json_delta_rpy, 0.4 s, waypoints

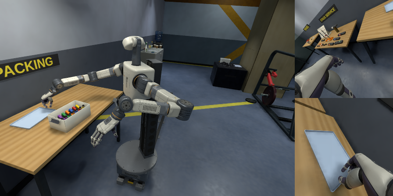R 746 -288 61, 0 0 -100, 100 -8 0, 5, tips 15 32 125, 16 61 125, 6 43 74, -10 40 66, -21 39 59. L 399 481 217, 0 1 -100, -100 -8 0, 96, tips 15 12 123, 21 -106 124, 4 -106 125, -13 -107 122, -28 -104 102. Base. Camera 498 1106 767, -41 -80 -44, -90 43 7

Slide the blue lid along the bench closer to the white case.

{"right": {"position": {"x": -0.6, "y": -2.9, "z": -28.6}, "thumb": {"thumb_x": 0.1, "thumb_y": -0.2, "thumb_z": 0.0}, "index": {"index_x": -0.1, "index_y": -0.5, "index_z": -0.3}, "middle": {"middle_x": -0.1, "middle_y": 0.7, "middle_z": 0.1}, "ring": {"ring_x": -0.1, "ring_y": -0.7, "ring_z": 0.0}, "little": {"little_x": 0.6, "little_y": -0.7, "little_z": 0.0}}, "left": {"position": {"x": -0.1, "y": 0.0, "z": 0.0}}}
